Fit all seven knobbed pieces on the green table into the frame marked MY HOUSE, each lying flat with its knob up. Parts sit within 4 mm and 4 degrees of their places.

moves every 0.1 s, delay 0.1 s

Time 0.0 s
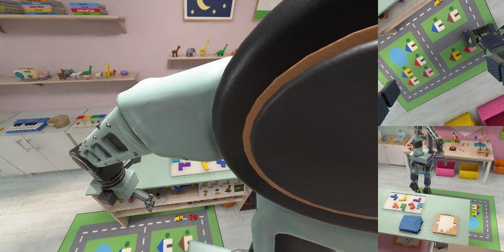C537 R449624297500600500598500482138e517508266

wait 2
B501503501
B502507503
B502510504
B503513505
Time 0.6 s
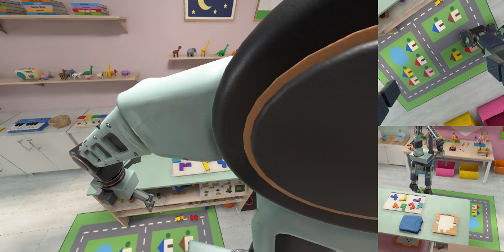C537 R449624297500600500598500482138e517508265

B504515506
B505518507
B505521508
B506524509
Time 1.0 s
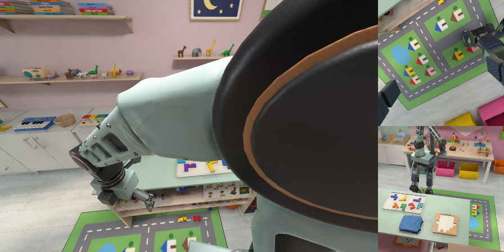C537 R449624297500600500598500482138e517508266

B507526510
B507528511
B508531512
B508533513
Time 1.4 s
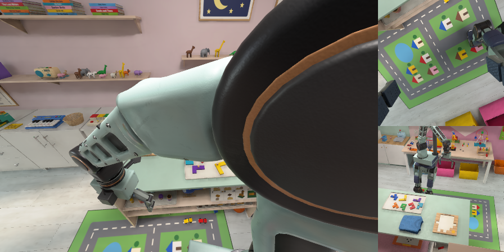C537 R449624297500600500598500482138e517508266

B508534514
B509535514
B509536514
B509538515
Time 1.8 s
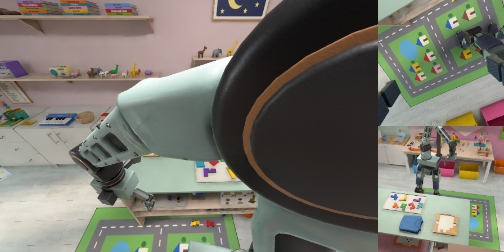C537 R449624297500600500598500482138e517508265

B510539515
B510539515
B510539515
B509539516
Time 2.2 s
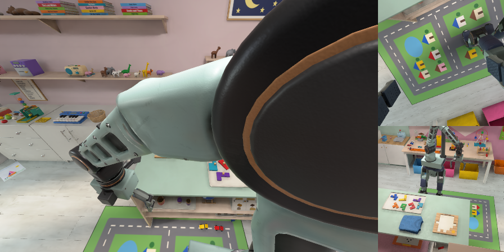C537 R449624297500600500598500482138e517508265

B509539516
B510539515
B510538515
B509536514
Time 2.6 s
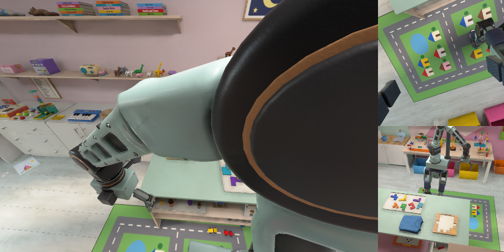C537 R449624297500600500598500482138e517508265

B509536514
B508534513
B508532513
B508531512
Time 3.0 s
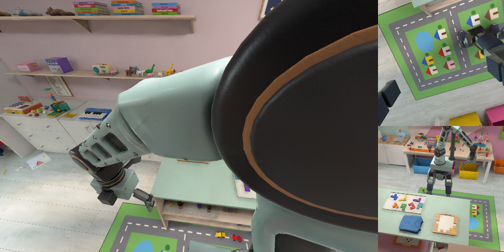C537 R449624297500600500598500482138e517508266

B507529511
B506526510
B506523510
B506521509
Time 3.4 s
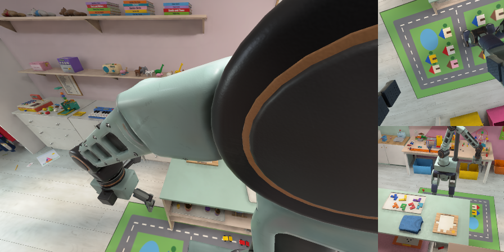C537 R449624297500600500598500482138e517508266

B505519507
B504516506
B503512505
B502509504
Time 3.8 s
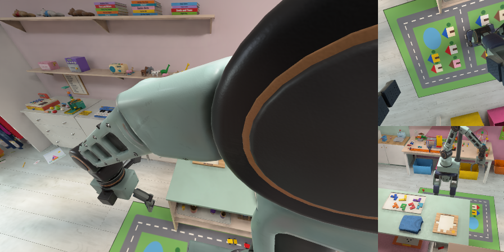C537 R449624297500600500598500482138e517508266

B502507502
hold
hold
hold
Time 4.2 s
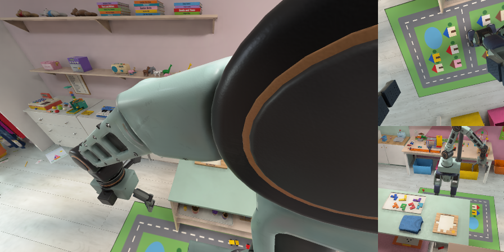C537 R449624297500600500598500482138e517508265

hold
hold
hold
hold
Re502500504
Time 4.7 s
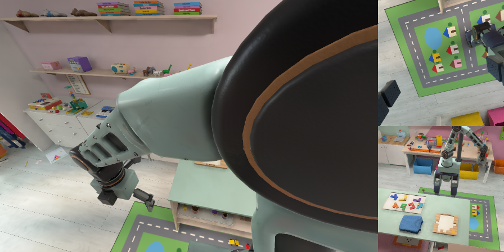C537 R449624297500600500598500482138e517508266

hold
R501500501
R503500501e504500503
R510500506500501500500
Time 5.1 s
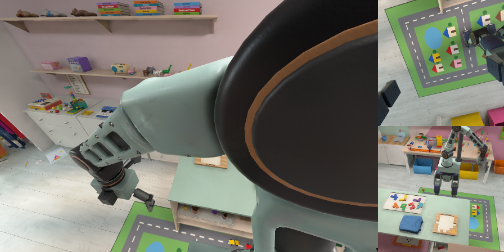C537 R449624297500600500598500482138e518508267

R522500513500502500500
R533500518500503500500
R542499524500504500500
R547500527500505500500
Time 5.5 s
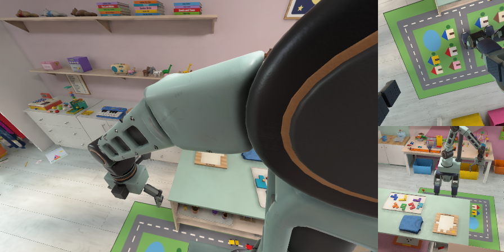C537 R460624303500600500598500478138e525506264

R547500527500505500500
R547500527500505499500
R547500527500505499500
R547500527500505499500
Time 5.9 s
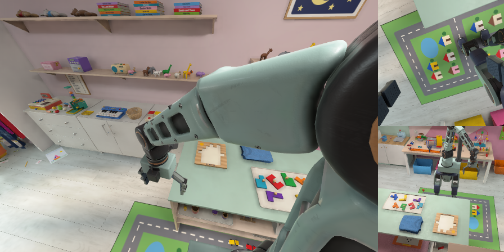C537 R481624315499600500596501471138e530505261

R548500527500505499500
R549500527500505499460
R548500527501504499460
R547500527501504499460
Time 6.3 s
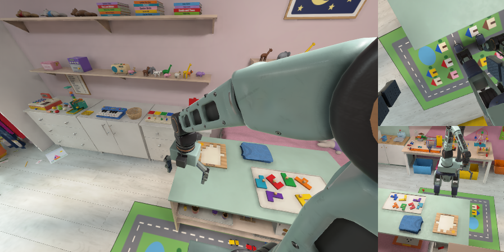C537 R502624327499600499593501464132e534505261

R548500528500505499460
R548501528500505499460e508502517
R548503528501505499460
R548506527501505499460
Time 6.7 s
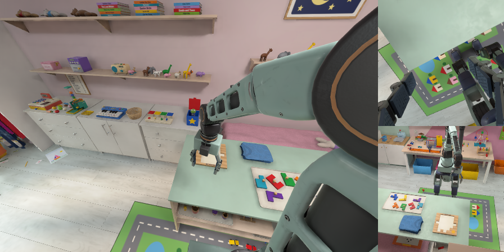C537 R524625339499600499591500458078e537506268

R547509526500505499460
R547512524500505499470
R549516520501505499500
R550519514501505499500
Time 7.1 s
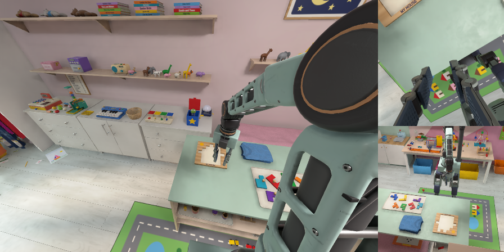C537 R545629350500600499587500451026e541509279

R549521507501505499500
R550522501501505499500
R550522495500506500500
R550522492500506500500
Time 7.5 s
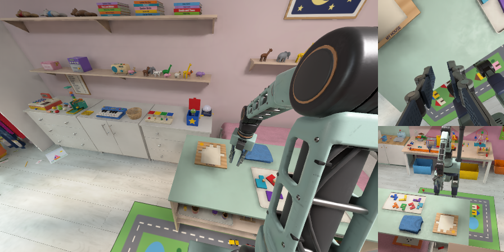C537 R567638352500600500583500444026e549513288

R549522492501505499500
R550522492501506499500
R549521491500506499500
R550522491500506499500
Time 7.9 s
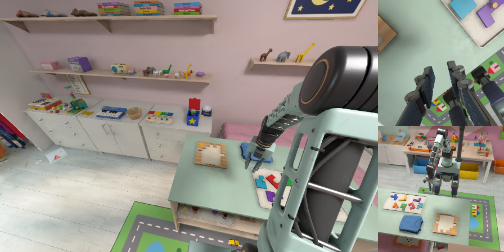C537 R588648348500600500578500437026e559518294

R549522492500505499500
R549522491500505500500
R550522491500506500500
R549522492501506499500
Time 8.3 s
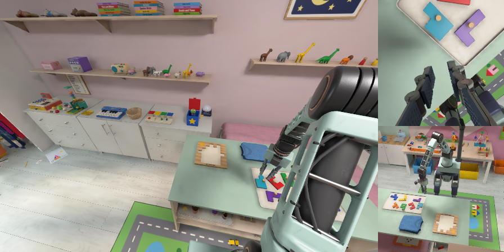C537 R610658344499600499572500431026e572526298

R549522492501506499500
R549521491500505499500
R550522491500505499500
R550522491500506499500
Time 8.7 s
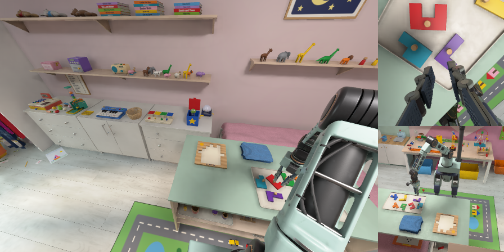C537 R632668340500600499566500425026e586537301

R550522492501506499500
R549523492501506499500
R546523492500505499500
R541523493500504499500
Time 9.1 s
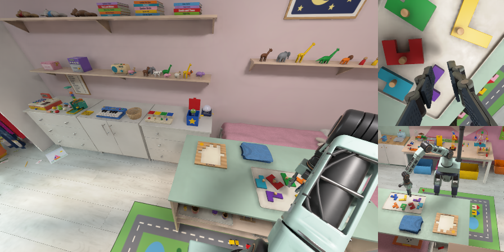C537 R654678336500600500559500419026e599552301

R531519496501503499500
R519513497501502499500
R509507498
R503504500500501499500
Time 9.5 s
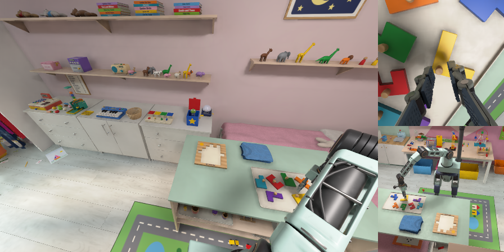C537 R665685334500600500556500417026e605561300

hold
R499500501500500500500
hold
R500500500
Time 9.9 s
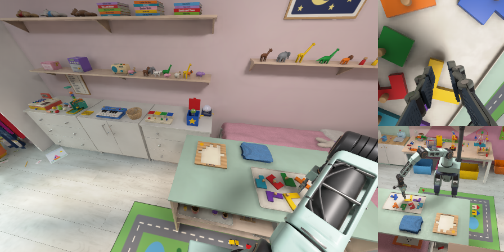C537 R666686334500600500555500417026e605562301

R499500500
R497500500
R492500500
R485500501
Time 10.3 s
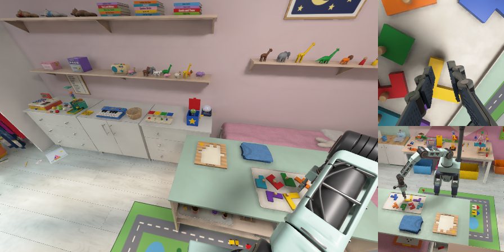C537 R664686334500600500555500417026e604561301

R476501502
R470501502
R471501502
R476501501
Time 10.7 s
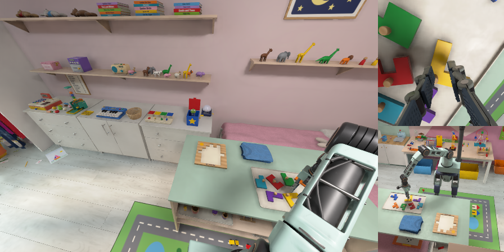C537 R653686335501600500555500417026e599554303

R484501501
R492501501
R497501500
hold
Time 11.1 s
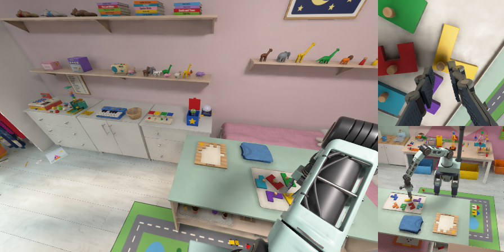C537 R648686335500600500555500417026e597552303

hold
R500501500
R500503500
R500507500
R500511500
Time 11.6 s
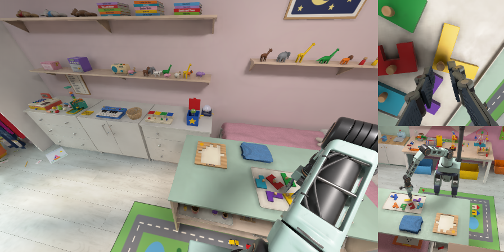C537 R648688335500600500555500417026e598553304

R501513500
R501512500
R500509500
R500504500
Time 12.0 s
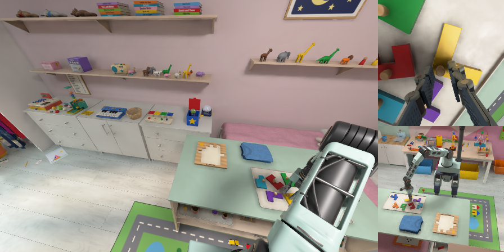C537 R648693335500600500555500417026e599557305

hold
R500501500500500500486
hold
hold
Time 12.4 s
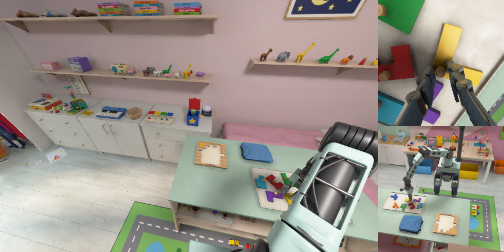C537 R648694335500600500555500417015e599557305

hold
R500499500500500500496
hold
hold
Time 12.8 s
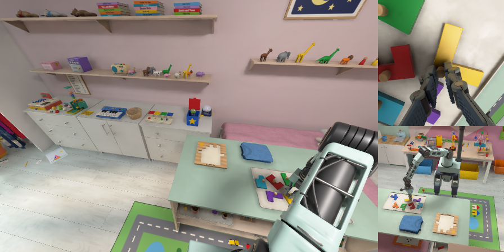C537 R648693335500600500555500417014e599557305

hold
R500498500
R500495500
R499486500
R498477501
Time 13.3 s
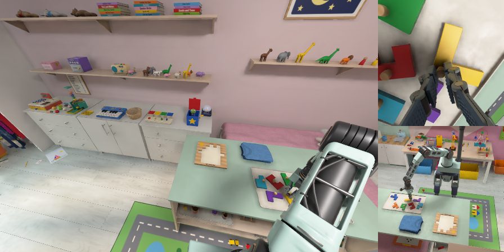C537 R648691335500600500555500417014e598555304

R494469504500498500500
R487468509500495500500
R476473517500491500500
R467480524499488500500
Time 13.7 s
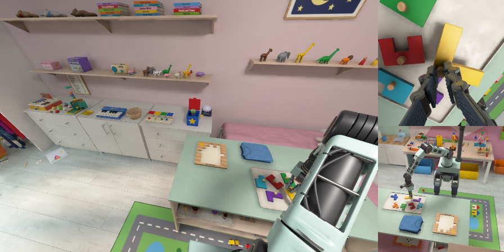C537 R642678340500600501561500421014e592545303

R461489529499486500500
R457496531500484501500
R456500531500484501500
R457500531500484500500
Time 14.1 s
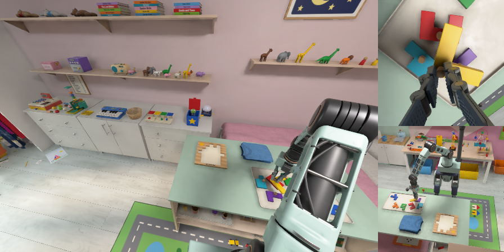C537 R624675353500600500578500437014e582542308

R456500532500484500500
R455500532500484500500
R455500532500484501500
R457500531500484501500
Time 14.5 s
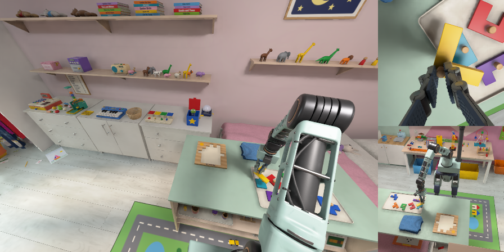C537 R605675367500600499591500458014e573542314

R457500531501484500500
R455500531501484500500
R456500531500484500500
R457500531500484500500
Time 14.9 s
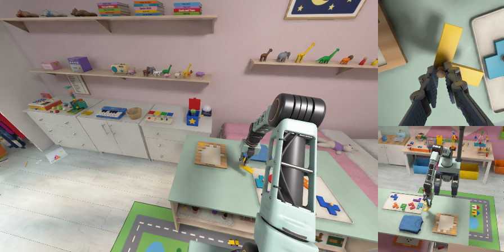C537 R585675381500600500598500482014e564545320

R456500531501484500500
R456500531501484500500
R455501532500484501500
R457502531500484501500
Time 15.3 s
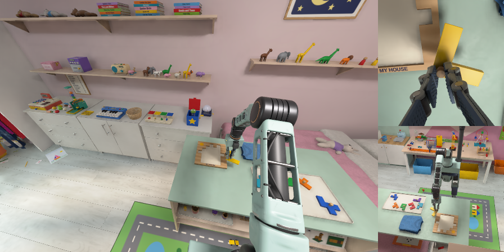C537 R566675394500600500600500506014e556551327

R456506531501484500500
R459511529501485500500
R465518525501487500500
R473523520501490500500
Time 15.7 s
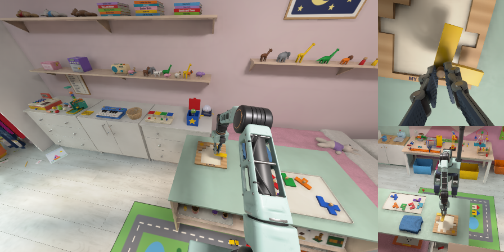C537 R548680407500600500596500529014e548562333

R484522512501494500500
R492519506
R497512503501499500500
R499506501
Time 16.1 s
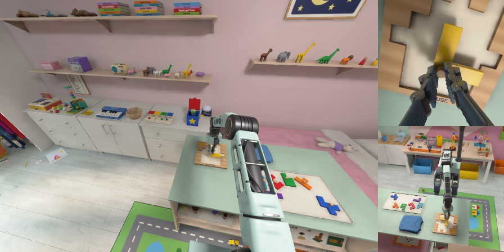C537 R543688411500600500594500534014e545571336

hold
hold
hold
R501500500
R502501500
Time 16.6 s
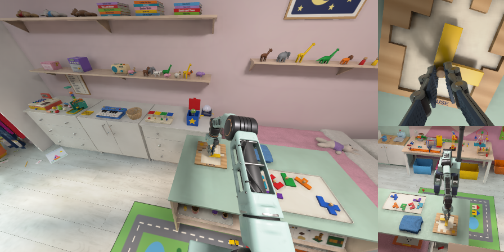C537 R543688411500600501594499534014e545571337

R503502501499500500500
R503504501
R501505501
R500505500
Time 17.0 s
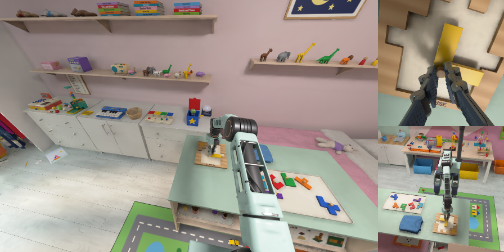C537 R544690411500600500594500534014e545573337

R500505500
R500505500
R501505500
R501504500
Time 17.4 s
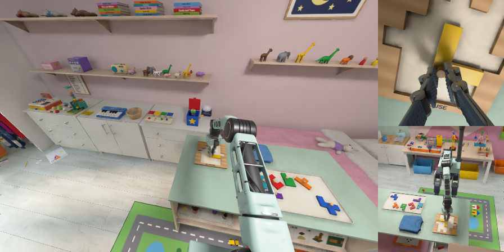C537 R544692411500600500594500534014e545575337

R501503500
hold
hold
R500501500500500500512
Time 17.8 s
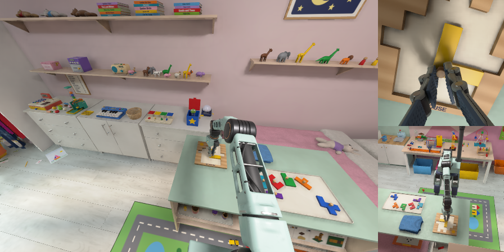C537 R545693411500600500594500534014e545575338

hold
hold
hold
R500499500
R500497500
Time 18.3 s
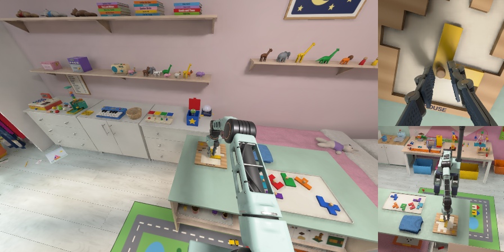C537 R545693411500600500594500534026e545576338

R500493499
R501488499
R507482496501502500500
R516479491501505501500
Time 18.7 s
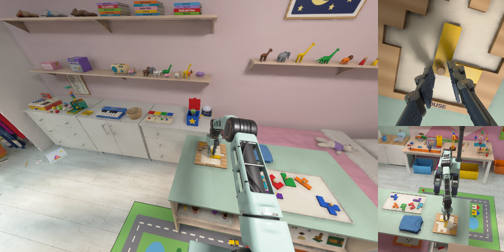C537 R545689411500600500594500534026e546571336

R527479485502509501500
R537485478502513501500
R544490474503515501500
R548495472503516501500
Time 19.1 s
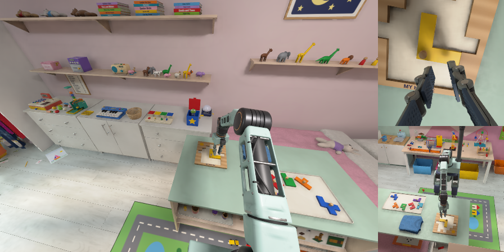C537 R558682403500600504598500519026e555557330

R547499473503516500500
R547500473503516500500
R547500473503516500500
R548500472503516500500
